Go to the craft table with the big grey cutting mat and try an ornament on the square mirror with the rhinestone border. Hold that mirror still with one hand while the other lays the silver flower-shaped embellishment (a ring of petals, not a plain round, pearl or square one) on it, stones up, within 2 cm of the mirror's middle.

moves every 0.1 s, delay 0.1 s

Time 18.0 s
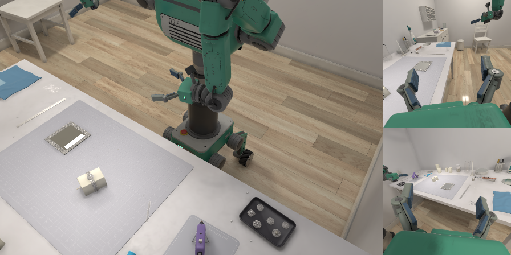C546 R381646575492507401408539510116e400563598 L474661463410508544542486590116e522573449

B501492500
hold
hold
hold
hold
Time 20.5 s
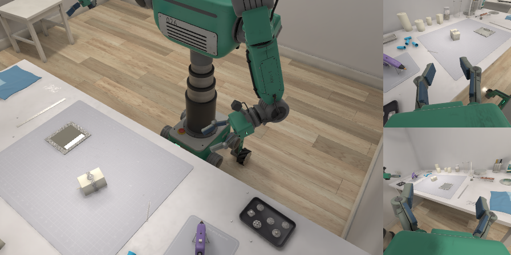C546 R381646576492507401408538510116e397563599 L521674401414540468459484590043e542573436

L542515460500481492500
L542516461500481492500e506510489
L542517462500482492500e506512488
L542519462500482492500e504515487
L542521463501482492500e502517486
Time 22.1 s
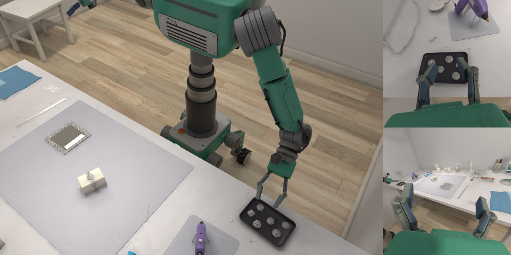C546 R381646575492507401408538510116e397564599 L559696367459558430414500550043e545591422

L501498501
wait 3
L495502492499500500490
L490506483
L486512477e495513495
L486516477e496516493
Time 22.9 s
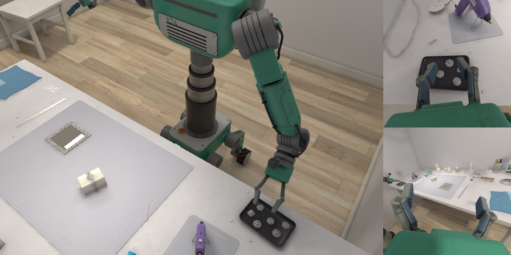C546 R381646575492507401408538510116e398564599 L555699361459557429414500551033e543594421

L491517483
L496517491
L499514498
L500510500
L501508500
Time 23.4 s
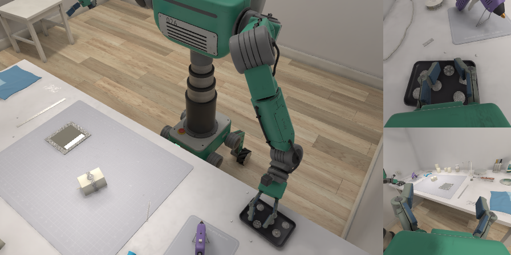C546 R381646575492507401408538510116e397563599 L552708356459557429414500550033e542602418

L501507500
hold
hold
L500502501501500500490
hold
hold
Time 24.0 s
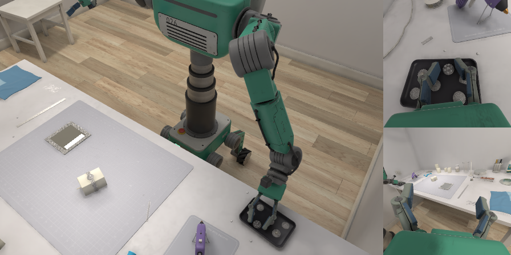C546 R381646576492507401408538510116e397563599 L552709356459557429414500550033e542604417

hold
hold
hold
R497498491502500501500 L497494503501500499497
R492498480503501501500 L491485507
R489499471505502501500 L479477512500503500500e488476514
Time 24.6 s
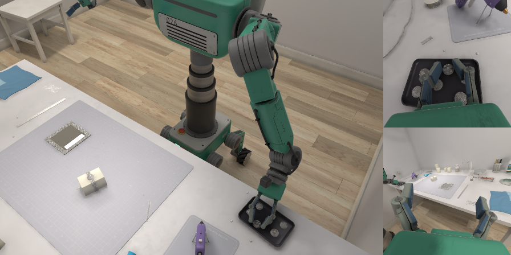C546 R380646573492508401408538511116e398562596 L551708357459558429414500550025e540601419

R487501468506502501487 L469476518500506500500e485475517
R487502466506502502500 L459478523500508500500e479477520
R488504464506502502475 L453482526500510500500e476481521
R490505464507502502500 L451485528500511500500e475484522
R492506463507502502489 L451487528501511500500e475485523
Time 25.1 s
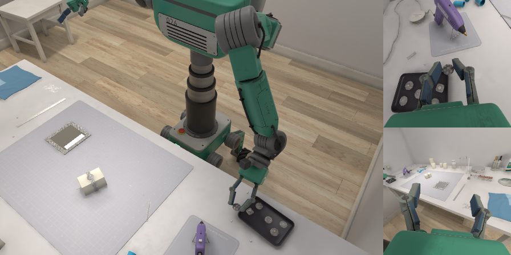C546 R373648555489518402407534517091e402560582 L531698368451558435421501561025e530589430

R494507463506502502500 L451489528501511501500e476489522
R495509464506502502488 L450491528500511501500e477491522
R496510464506502502500 L450493528500511501500e477493522
R497510463507502502488 L450493528500511500500e477494523
R498511463507502502500 L450494528500511500500e478495523
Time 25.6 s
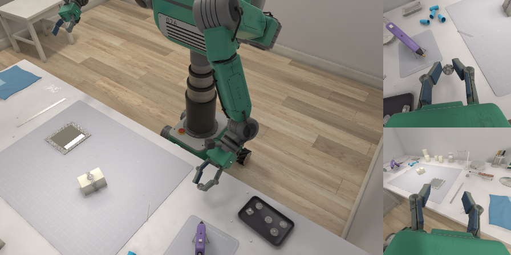C546 R369653535485529405407529523064e407560566 L504693383439558446434500575025e517584442

R499512464506502502488 L450495529500511501500e479497523
R501513465506502502500 L450496529500511501500e480499523
R502514465507502502488 L450497529500511500500e481500522
R503514464507502502500 L450497528500511500500e483500521
R503515464506502502488 L451497528500511501500e489500516
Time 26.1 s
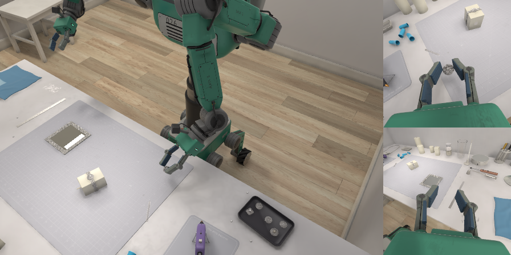C546 R368661516482540410407523529032e413563549 L477692398430558459450501586025e507583455

R504516465506502502500 L450498528501511501500e493500511
R506517466506502502489 L451499528501510500500e499499503
R507517467506502502500 L451499528500511500500e497501502
R508518468507502502494 L451500528500511501500e491506506
R508519468507502502500 L450501529500511501500e492508502
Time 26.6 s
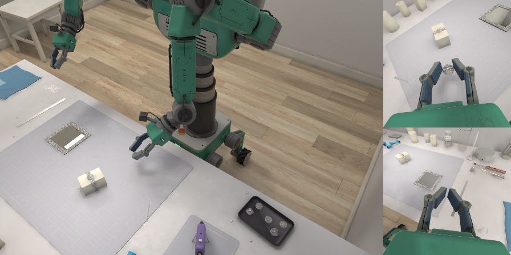C546 R370672496477550416408516535000e422569534 L448692414423558475469500595025e503583460

R508520468506502502500e508511484 L451501529500511500500e496509496
R510521469506502502500e502510490 L451502528500511500500e494512497
R511521471506502501500e501509491 L450502528500511501500e489516500
R512522472506502501500e503512487 L451503529500510501500e487519501
R512523473506502502500e501513486 L452505528500510500500e491521492
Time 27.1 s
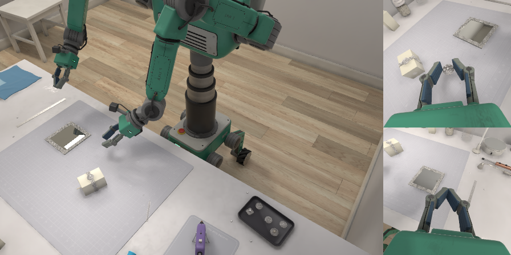C546 R374683482474558423408510539000e425575527 L424694428419558489486500599025e498589462

R514524474507502502500e507517482 L452507528501511500500e494525484
R516525477507502502500e508518481 L452507526501511501500e493530484
R518526481506501502500e507519482 L454509526500510501500e490534488
R517525487505501502500e510520482 L458510525500509500500
R515521494504501501500e511518484 L467511520500508500500
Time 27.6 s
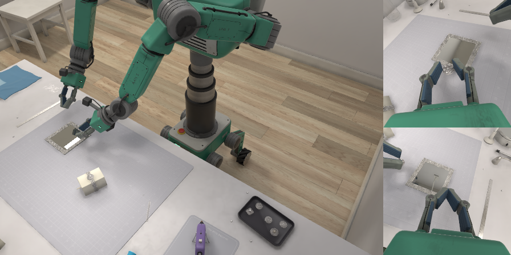C546 R382698469469566431409502542000e429583518 L395699444419558506507499600025e494603456

R512515499503501501500e505512491 L478509512500506501500e497531487
R507506501502501501500e499506497 L490504506e500520490
Re498503499 Le501510494
R502498501 L502498501
hold
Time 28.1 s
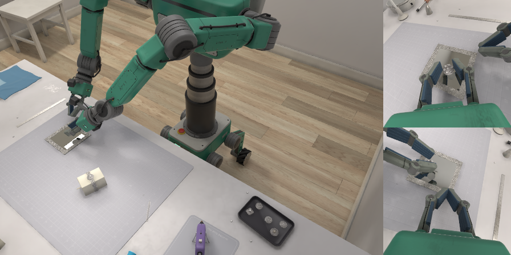C546 R385703468468568434410500544000e431586515 L389702447419558510512500599025e493611453

hold
hold
R501497501 L503499501
L504498501
L503498501
hold
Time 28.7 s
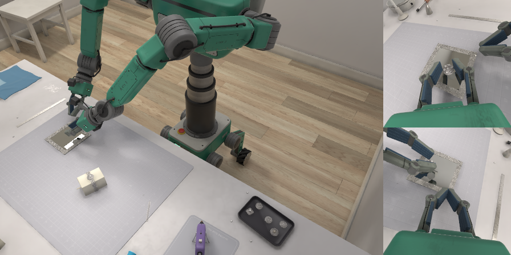C546 R385702469468568434410500544000e431586516 L389702447419558510512499599025e493611453

hold
R496501496 L499500501
R491504493 L496501501
R490508493 L494502501
R493509495 L493502501
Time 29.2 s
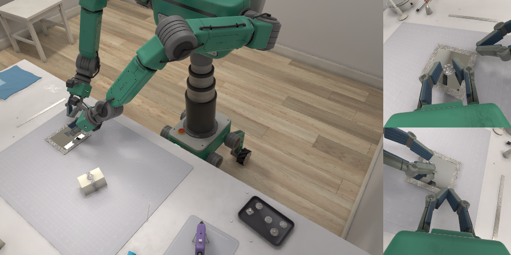C546 R382704467468568434410500544000e428588515 L388703447419558510512499599025e493613453

R498508498 L493504502
R500507500 L494505502
R501507500 L497505501
R501505500 L500505501
R501502500 L502505501499499500500
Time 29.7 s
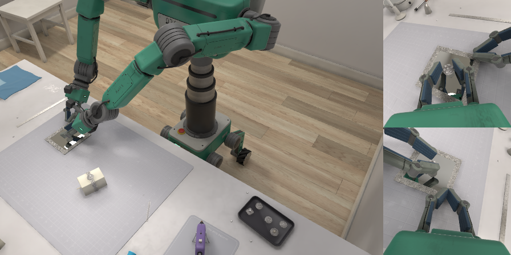C546 R381709466468567434410500543000e427592513 L384706447419558510512499599025e491618453

L502506501
L502506500
L502505500
hold
hold
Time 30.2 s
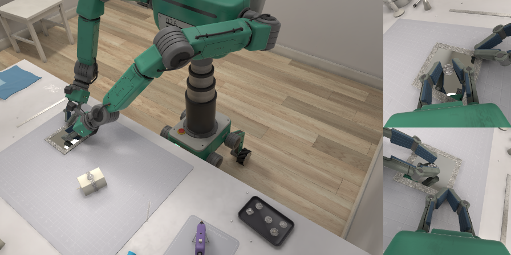C546 R381709466467567433410500544000e427593513 L384709447419558509511500599025e490621454

L502500501500500500508
hold
hold
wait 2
L502500501
L502499501
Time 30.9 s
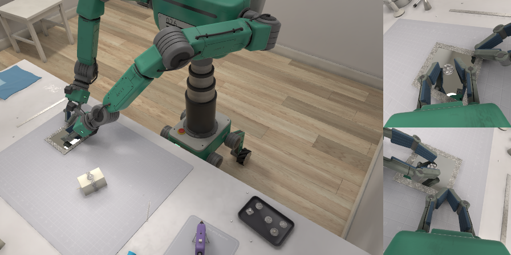C546 R381709466467567433410500544000e427593513 L384709447419558509511500599033e490621454

L503493501
L504486500e504492495
L507477498
R502500501 L512472496500500500515
R502493502 L518469495
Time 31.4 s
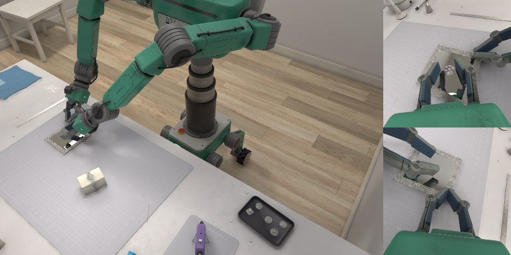C546 R381709466468567433410500543000e427593513 L385703446419558509511500599033e493613453

R502483504500500499510 L524469493500501500533
R503471510500500500510 L528470491
R504464519500500500540 L529472491500500500533e520473488
R506461528500500500540 L525475492e519478489
R506462534500500500540 L519480494e515484492
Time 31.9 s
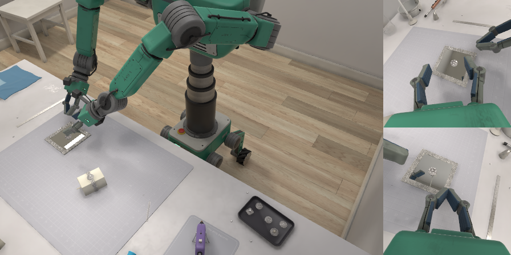C546 R382697472468567434410500544010e429579521 L397688441419558509511500599070e502596450

R506467532500500500540 L511488498
R505474525500499500540
R503485514500499500530
hold
hold
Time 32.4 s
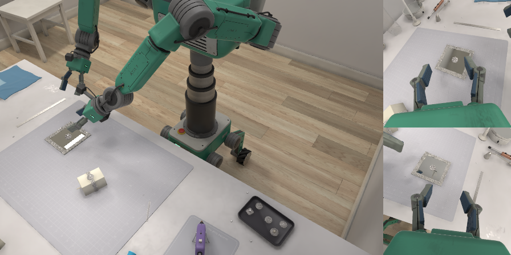C546 R384685484468567433410500543071e431569530 L401684440419558509511500599070e504593449

hold
R501498500
hold
hold
hold
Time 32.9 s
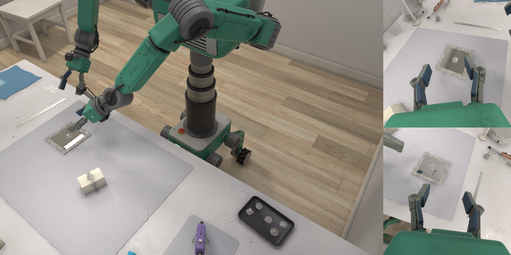C546 R384685484468567433410500543071e431569530 L401684440419558509511500599070e504593449

hold
hold
hold
hold
hold
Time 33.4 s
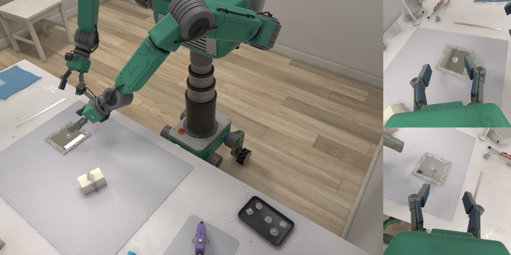C546 R384685484468567433410500543071e431569530 L401684440419558509511500599070e504593449

done
